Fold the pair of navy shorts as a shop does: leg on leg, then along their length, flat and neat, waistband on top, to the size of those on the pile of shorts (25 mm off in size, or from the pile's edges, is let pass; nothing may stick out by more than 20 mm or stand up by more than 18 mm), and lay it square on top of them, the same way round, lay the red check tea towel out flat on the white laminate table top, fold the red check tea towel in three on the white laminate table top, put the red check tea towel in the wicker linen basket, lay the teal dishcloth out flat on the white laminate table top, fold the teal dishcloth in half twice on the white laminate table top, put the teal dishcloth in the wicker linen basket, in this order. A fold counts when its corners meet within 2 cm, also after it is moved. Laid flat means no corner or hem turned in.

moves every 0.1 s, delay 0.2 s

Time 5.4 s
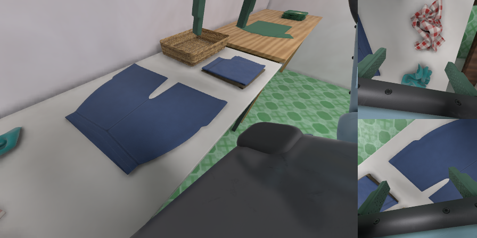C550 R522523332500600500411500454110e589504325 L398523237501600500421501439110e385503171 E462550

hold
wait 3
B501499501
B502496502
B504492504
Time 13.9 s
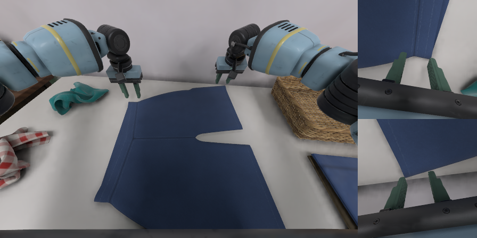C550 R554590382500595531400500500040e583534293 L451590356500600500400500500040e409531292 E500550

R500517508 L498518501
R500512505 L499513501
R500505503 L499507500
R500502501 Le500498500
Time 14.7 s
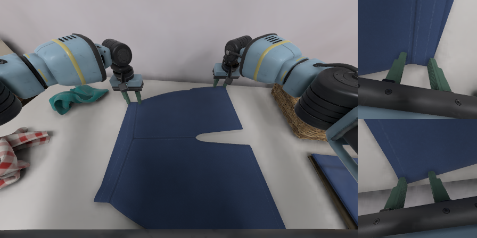C550 R554598385500595531400500500040e576540295 L450599356500600500400500500040e409535292 E500550

R500505500 L500504500
hold
hold
R500501500 L500501500
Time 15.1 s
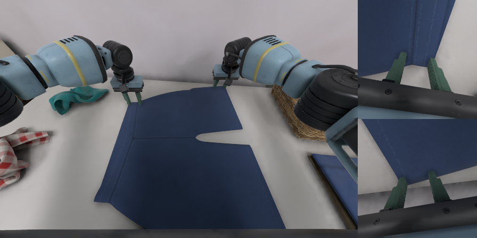C550 R554600385500595531400500500040e576541295 L450600356500600500400500500040e409535292 E500550

R500503500 L500503500
hold
hold
hold
R500502501
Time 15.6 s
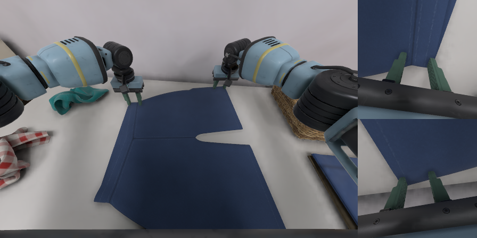C550 R554600385500595531400500500040e576541295 L450601356500600500400500500040e409536292 E500550

R500503500
hold
hold
hold
R500502500500501500497 L500501500500500500497
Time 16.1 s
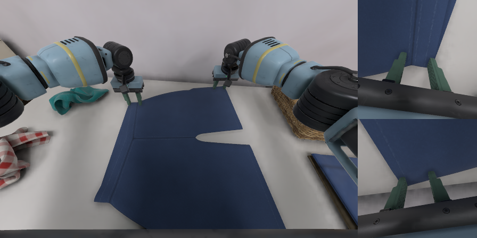C550 R554601386500595531400500500040e576541295 L450601356500600500400500500040e409536292 E500550

hold
R500502500499500500497 L500501500500500500497
hold
R500502500500500500497 L499501501500499500497
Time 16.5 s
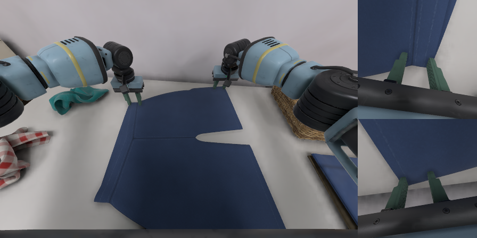C550 R554600386500595531400500500038e576541295 L450601356500600500400500500037e409536292 E500550

hold
R501502500500500500497 L500501500500500500497
hold
R500502500500500500497 L500501500500500500497
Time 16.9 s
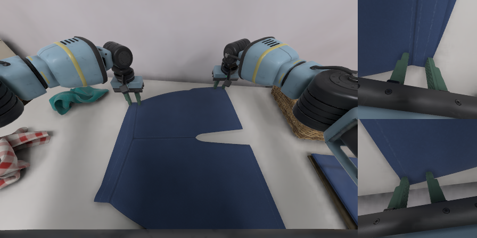C550 R554600386500595531400500500029e576541295 L450601356500600500400500500029e409536292 E500550

hold
R500502501500500500497 L500501501500500500497
hold
R500502500499500500497 L500501500500500500497
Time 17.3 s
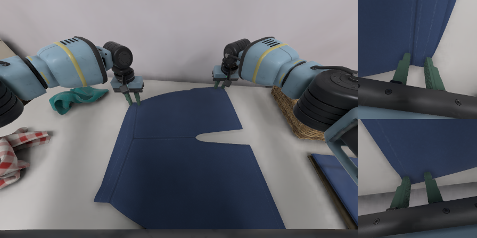C550 R554600386500595531400500500027e576541295 L450601356500600500400500500027e409536292 E500550

hold
R500503500500500501497 L500501500500500500497
hold
R500502500500500500497 L499501501500500500497
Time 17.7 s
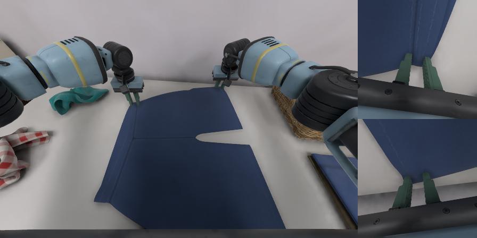C550 R554600386500595531400500500018e575541295 L450601356500600500400500500019e409536292 E500550

hold
R500503500500500500497 L499501501500500500497
hold
R500503500499500500497 L500502500500500500497
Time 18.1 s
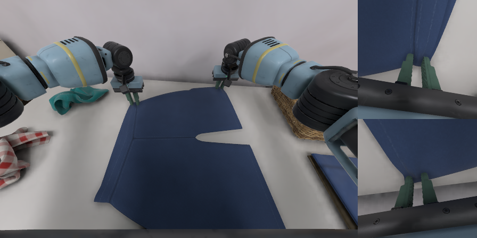C550 R554600386500595531400500500016e576541295 L450601356500600500400500500017e409536292 E500550

hold
R500503500500500500497 L499502500500500500497
hold
R501503500500500500497 L499502501500500501497
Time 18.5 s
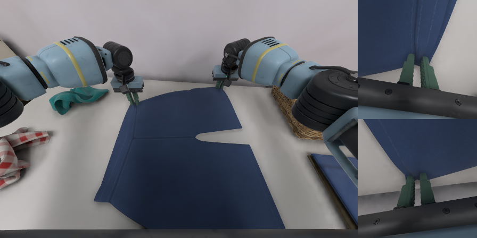C550 R554600386500595531400500500011e575541295 L450601356500600500400500500013e409536292 E500550

hold
L499502501499500500497
hold
hold
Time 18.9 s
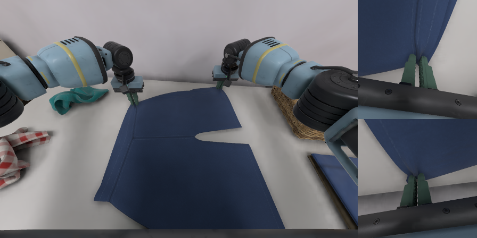C550 R553600386500595531400500500004e576541295 L450601356500600500400500500004e409536292 E500550

R501503501499500500507
hold
hold
hold
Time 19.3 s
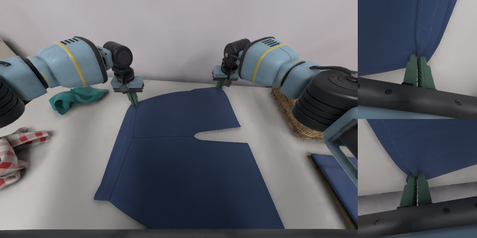C550 R553600386499595531400499500004e575541295 L450601356500600500400500500004e409536292 E500550

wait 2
R501497497501500499492 L500498499501500501497
R500490494 L501495498502500501500
R499480492 L502489496503500500500
R498474489501501501500e519479495 L502485494503500500500
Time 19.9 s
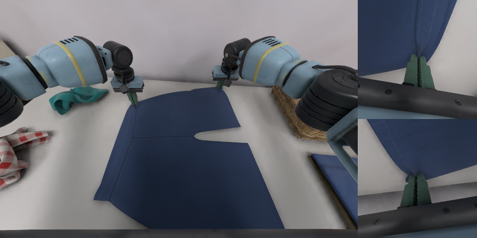C550 R554600385500595531400500500003e577541295 L450600356500600501400500500003e409536292 E500550

R498471487e520478494 L502484494503500500500
R498472487501500500500 L503485494503500500500
R498474486 L503486494502500500500
R498474484501500500500 L502486493502500500500
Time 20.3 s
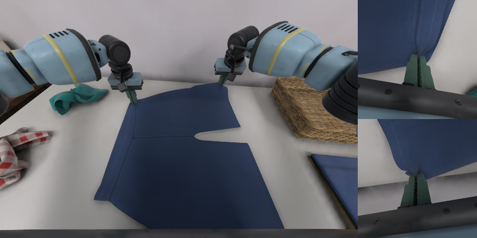C550 R553589380500594533400500500003e585533293 L451594354500600505400500500003e405532291 E500550

R499474483502500500500 L501486492503500500500
R499476482502500500500 L501487492504500500500
R499477480503500500500 L500488492504500500500
R500478479503500500500 L501490492504500500500e491489494
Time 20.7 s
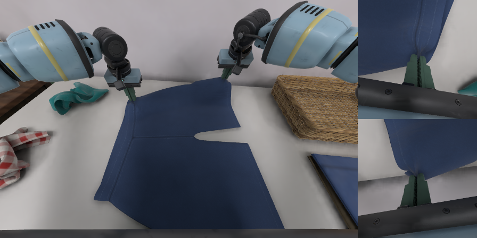C550 R552577373500593535400500500003e592526289 L452588351500600510400500500003e402529289 E500550

R501478479503500500500 L500490492504500500500
R500478479502500500500 L500489491503500500500
R500478479502499500500 L500490491503500500500
R500478479502499500500 L500490492504500500500
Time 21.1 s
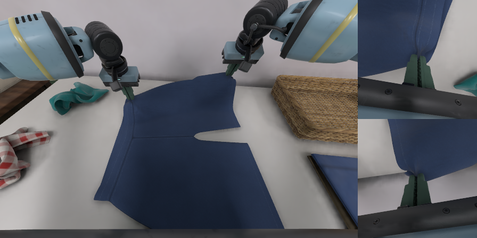C550 R552568364500592540400500501003e601521284 L452584347500599516400500500003e397525286 E500550

R501479479502500500500 L500490491503501500500
R500478479502501500500 L500489491503500500500
R500478479503500500500 L500489492503500501500
R500479480503500500500 L499490492503500501500
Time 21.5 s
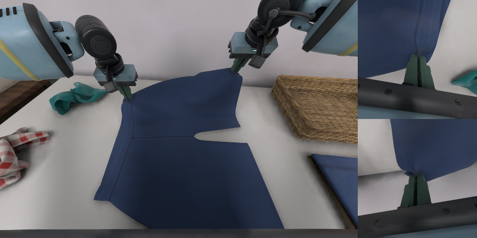C550 R552560356500590543400500500003e607516279 L452580344500598520400500500003e394523283 E500550

R501483484502500500500 L500492493503500500500
R500487488 L500494495
R500493494 L500497498
R500498498500500500500
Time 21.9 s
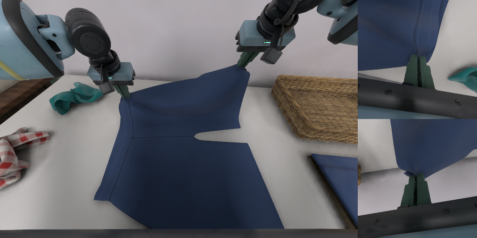C550 R552550347500588547400500500003e611512275 L452575340500597525400500500003e391521281 E500550

L500500500
hold
L500500500501500500500
L500500500
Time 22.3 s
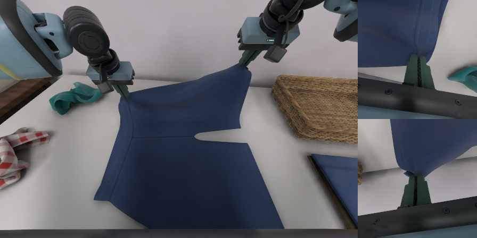C550 R552549346500588547400500500003e612512274 L452575340500597525400500500003e391521281 E500550

hold
hold
B496500500
B485500500
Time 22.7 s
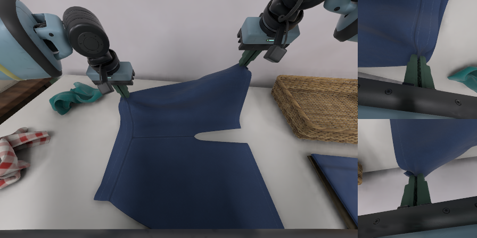C550 R552549346500588547400500500003e612512274 L452575340500597526400500500003e390521280 E500550

B472500500
B460500501
B450500501
B443500501
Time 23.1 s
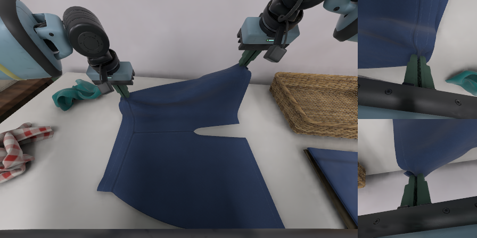C550 R552549346500589547400500500003e612512276 L452575340500597526400500500003e390521282 E500550

B438499500
B437499500
B438499501
B443500501
